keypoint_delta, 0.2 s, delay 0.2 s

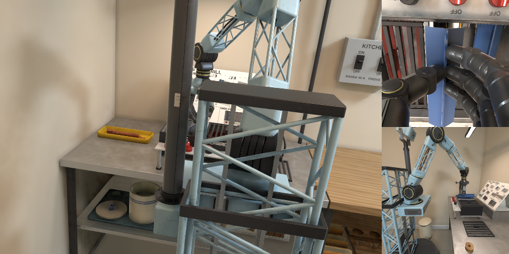R 72 452 1430, -1 100 1, -98 -1 18, 0, tips 0 -11 175, 30 9 178, 0 9 178, -30 9 178. Base. Camera 671, 3 33 94, 100 -8 0

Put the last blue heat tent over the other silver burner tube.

R479511503500500501500500501t500521489i500488495m500487494r500488495 B500500500
